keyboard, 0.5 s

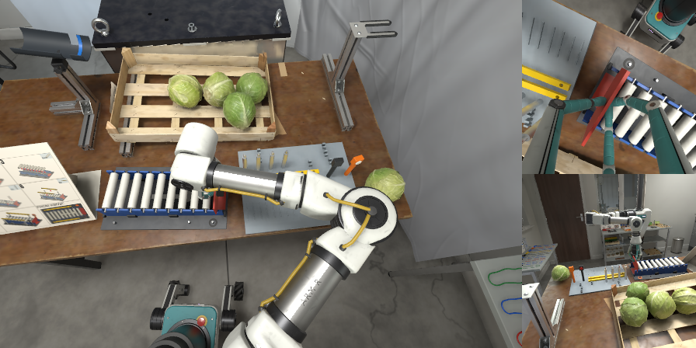R -130 769 289, -1 100 0, -100 -1 -1, 0, tips 0 -11 198, 4 2 197, -4 2 197. Base. Camera 868, 3 91 41, 100 -3 0

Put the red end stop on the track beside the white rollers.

> f10 w5 z44 index 1 -1 0 middle 0 1 1
